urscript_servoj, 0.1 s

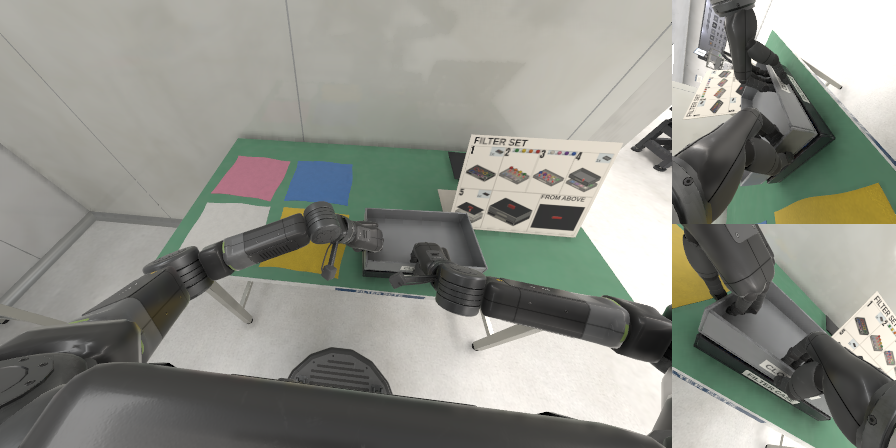R joints 49 55 -86 133 8 -79 83, 370 -179 74, 14 -4 -99, 99 5 14, 0, tips 15 38 124, 21 52 125, 4 53 125, -12 53 121, -28 53 109. L joints 44 24 -65 105 47 -57 -27, 415 -44 73, 35 -4 -94, -3 100 -5, 0, tips 14 -38 124, 17 -52 125, 4 -53 125, -13 -53 122, -29 -53 109. Torso joints 366. Base. Head 6 52. Camera 68 6 631, 61 7 -79, 10 -99 0
servoj([0.8633, 0.9663, -1.5009, 2.3261, 0.1326, -1.3718, 1.4417]) # right
rq_move(255) # right
set_thumb([0.015, 0.038, 0.124]) # right
set_index([0.021, 0.052, 0.125]) # right
set_middle([0.004, 0.053, 0.125]) # right
set_ring([-0.012, 0.053, 0.121]) # right
set_little([-0.028, 0.053, 0.109]) # right
servoj([0.7665, 0.4198, -1.1408, 1.8354, 0.8275, -0.9918, -0.4652]) # left
rq_move(255) # left
set_thumb([0.014, -0.038, 0.124]) # left
set_index([0.017, -0.052, 0.125]) # left
set_middle([0.004, -0.053, 0.125]) # left
set_ring([-0.013, -0.053, 0.122]) # left
set_little([-0.029, -0.053, 0.109]) # left
set_torso([0.366])
set_base([0.000, 0.000, 0.0000])
set_head([0.1045, 0.9061])

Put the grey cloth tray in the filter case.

servoj([0.8597, 0.9593, -1.5022, 2.3217, 0.1228, -1.3814, 1.4465]) # right
set_thumb([0.017, 0.062, 0.114]) # right
set_index([0.020, 0.039, 0.120]) # right
set_middle([0.004, 0.048, 0.123]) # right
set_ring([-0.012, 0.050, 0.120]) # right
set_little([-0.026, 0.049, 0.108]) # right
servoj([0.7599, 0.4214, -1.1392, 1.8357, 0.8168, -0.9825, -0.4601]) # left
set_thumb([0.017, -0.065, 0.113]) # left
set_index([0.019, -0.038, 0.119]) # left
set_middle([0.004, -0.048, 0.122]) # left
set_ring([-0.012, -0.048, 0.120]) # left
set_little([-0.026, -0.049, 0.108]) # left
set_head([0.1074, 0.9052])
